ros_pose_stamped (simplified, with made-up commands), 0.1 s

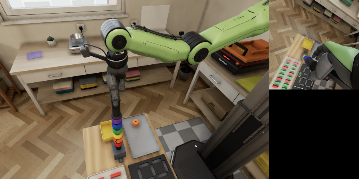R 683 -169 421, 13 57 -81, -21 -78 -58, 52, tips 15 13 124, 24 80 125, 6 81 125, -10 40 67. Base. Camera 772 172 815, -31 -65 -69, -92 38 5
pose: {position: {x: 0.6832, y: -0.1692, z: 0.4210}, orientation: {x: -0.944, y: 0.121, z: -0.028, w: 0.305}}
gripper: {position: 0.0522}
thumb: {thumb_x: 0.0150, thumb_y: 0.0133, thumb_z: 0.1242}
index: {index_x: 0.0236, index_y: 0.0804, index_z: 0.1253}
middle: {middle_x: 0.0060, middle_y: 0.0807, middle_z: 0.1249}
ring: {ring_x: -0.0098, ring_y: 0.0402, ring_z: 0.0665}
base: {forward: 0.0000, left: 0.0000, turn_left: 0.000}

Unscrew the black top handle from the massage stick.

pose: {position: {x: 0.6832, y: -0.1682, z: 0.4190}, orientation: {x: -0.944, y: 0.121, z: -0.028, w: 0.306}}
gripper: {position: 0.0445}
thumb: {thumb_x: 0.0150, thumb_y: 0.0193, thumb_z: 0.1242}
index: {index_x: 0.0236, index_y: 0.0754, index_z: 0.1253}
middle: {middle_x: 0.0060, middle_y: 0.0757, middle_z: 0.1249}
ring: {ring_x: -0.0098, ring_y: 0.0402, ring_z: 0.0666}
base: {forward: -0.0001, left: 0.0000, turn_left: 0.000}
